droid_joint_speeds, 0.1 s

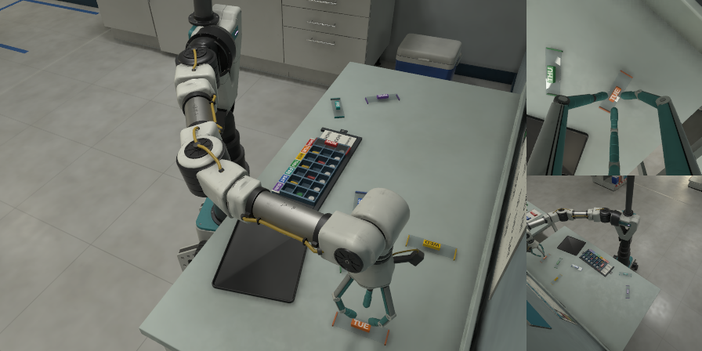R joints 95 72 -81 49 -96 96 -103, 535 -675 914, 0 1 -100, -18 -98 -1, 29, tips 0 -21 199, 18 11 199, -18 10 199. Torso joints 283. Base. Camera 502 -1172 1744, -22 70 -68, 97 24 -7

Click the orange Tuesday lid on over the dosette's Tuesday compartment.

[-0.04, 0.00, 0.00, -0.02, 0.02, -0.04, -0.02, 0.84, 0.000, 0.000, 0.000, 0.000, 0.000, 0.000, 0.000, 0.000, 0.000, 0.000, 0.000, 0.000, 0.00]
